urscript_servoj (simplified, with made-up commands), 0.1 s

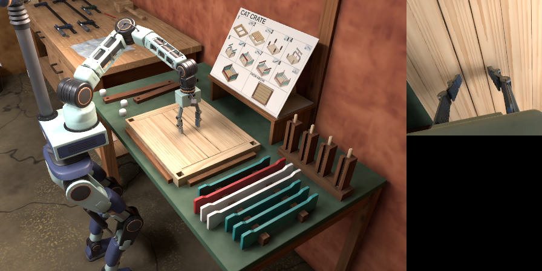R joints 152 -63 97 110 67 75 12, 442 -205 74, 1 0 -100, -100 0 -1, 76. Torso joints 364. Base. Camera -249 -1382 1001, 44 68 -58, 84 -54 0
servoj([2.6547, -1.0996, 1.6901, 1.9149, 1.1693, 1.3124, 0.2174])
rq_move(115)
set_torso([0.364])
set_base([0.000, 0.000, 0.0000])

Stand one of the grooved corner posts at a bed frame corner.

servoj([2.6427, -1.0799, 1.6414, 1.8948, 1.1332, 1.3577, 0.2334])
set_base([0.000, 0.000, 0.0001])
